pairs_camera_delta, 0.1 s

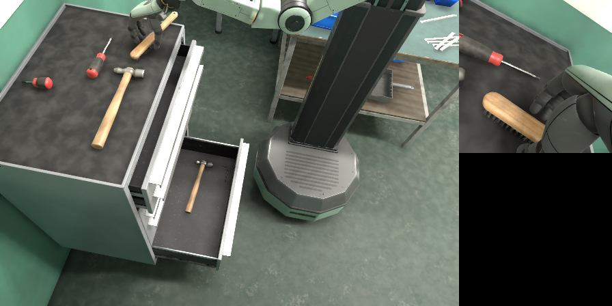R -283 -383 1175, -12 59 80, -91 -40 16, 52, tips 19 20 149, 27 91 150, 5 91 150, -16 92 145. Camera 1816, 8 -52 -85

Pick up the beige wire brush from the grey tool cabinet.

position x=+0 y=+0 z=+0 grip=-6 thumb thumb_x=+0 thumb_y=+5 thumb_z=+0 index index_x=+0 index_y=-5 index_z=+0 middle middle_x=+0 middle_y=-4 middle_z=+0 ring ring_x=+0 ring_y=-3 ring_z=+0
